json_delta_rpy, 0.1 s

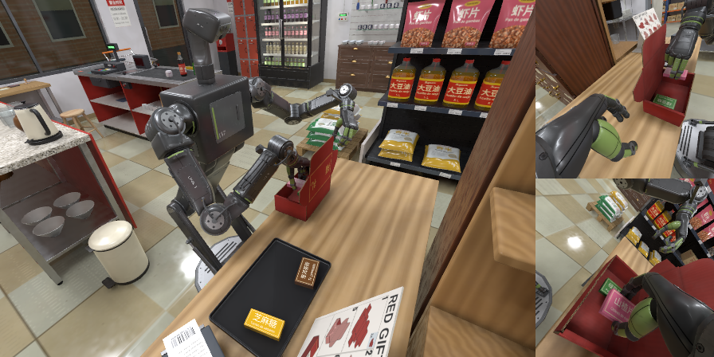R 344 71 916, 12 1 -99, -1 100 1, 45, tips 15 14 124, 24 74 125, 7 74 125, -10 43 55, -22 42 51. L 379 367 966, -26 -34 -91, -78 62 -1, 44, tips 15 -17 124, 23 -76 126, 6 -76 125, -10 -40 66, -22 -39 60. Base. Camera 722 -636 1477, -49 67 -56, 83 56 -7

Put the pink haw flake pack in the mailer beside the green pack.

{"right": {"position": {"x": 3.4, "y": -0.4, "z": -17.0}, "grip": 0.32}}
